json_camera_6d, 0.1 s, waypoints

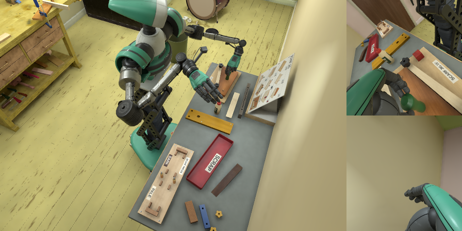R 183 -87 1014, 67 72 18, -1 25 -97, 96, tips 15 -12 123, 21 106 124, 4 106 125, -13 107 122, -28 104 102. L 414 -325 1799, -1 59 81, 53 -68 50, 31, tips 14 -22 124, 24 -68 125, 6 -68 126, -10 -43 55, -22 -41 51. Base. Camera 1375, 0 -59 -81
{"right": {"position": [0.183, -0.087, 1.014], "rotation": [0.739, -0.650, -0.177, -0.007, 0.255, -0.967], "gripper": 0.096, "thumb": [0.015, -0.012, 0.123], "index": [0.021, 0.106, 0.124], "middle": [0.004, 0.106, 0.125], "ring": [-0.013, 0.107, 0.122], "little": [-0.028, 0.104, 0.102]}, "left": {"position": [0.414, -0.325, 1.799], "rotation": [-0.845, -0.434, 0.311, 0.534, -0.680, 0.502], "gripper": 0.031, "thumb": [0.014, -0.022, 0.124], "index": [0.024, -0.068, 0.125], "middle": [0.006, -0.068, 0.126], "ring": [-0.010, -0.043, 0.055], "little": [-0.022, -0.041, 0.051]}, "base": [0.000, 0.000, 0.000]}

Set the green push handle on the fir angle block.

{"right": {"position": [0.182, -0.088, 1.015], "rotation": [0.736, -0.653, -0.177, -0.002, 0.259, -0.966], "gripper": 0.096, "thumb": [0.015, -0.012, 0.123], "index": [0.021, 0.106, 0.124], "middle": [0.004, 0.106, 0.125], "ring": [-0.013, 0.107, 0.122], "little": [-0.028, 0.104, 0.102]}, "left": {"position": [0.415, -0.326, 1.798], "rotation": [-0.996, -0.075, 0.051, 0.091, -0.804, 0.588], "gripper": 0.039, "thumb": [0.015, -0.019, 0.124], "index": [0.024, -0.073, 0.125], "middle": [0.006, -0.074, 0.126], "ring": [-0.010, -0.042, 0.058], "little": [-0.021, -0.041, 0.052]}, "base": [0.000, 0.000, 0.000]}
